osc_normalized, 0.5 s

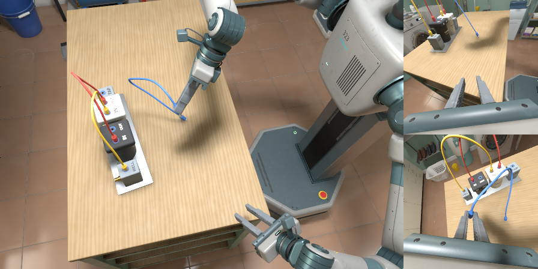R 660 33 1111, 49 18 -85, -32 -87 -37, 14. L 525 325 915, 32 -69 -65, -91 -42 0, 34. Base. Camera 734 497 1802, -14 -46 -88, -97 23 4

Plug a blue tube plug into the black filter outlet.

[0.705, -0.219, -0.185, -0.360, -0.302, 0.112, 1.00, 0.000, 0.000, 0.000, 0.000, 0.000, 0.000, 0.47, 0.000, 0.000, 0.000]
